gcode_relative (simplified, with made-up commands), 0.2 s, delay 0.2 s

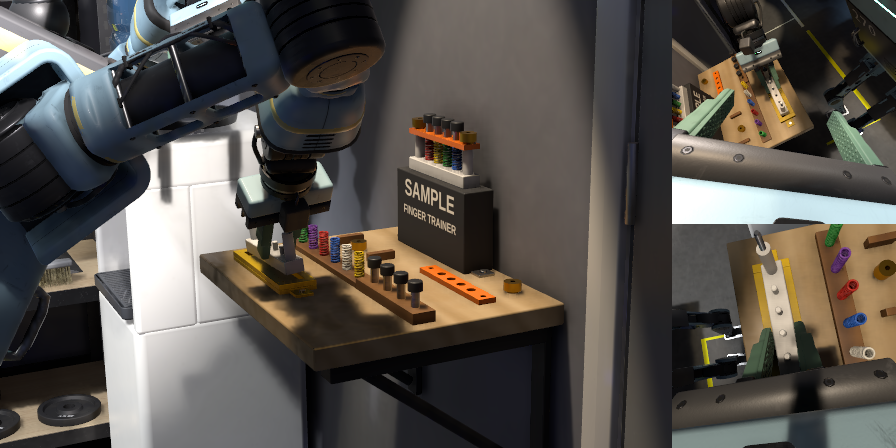R 398 -42 44, 6 56 -83, 99 4 9, 25. L 381 148 259, -16 -77 -61, -80 47 -38, 110. Camera -46 -1386 443, 35 90 -25, 93 -37 -2

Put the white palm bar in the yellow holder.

T1 G91 G1 X-0.6 Y1.2 Z-2.4 A1.4 B-0.1 C0.0 S0.3
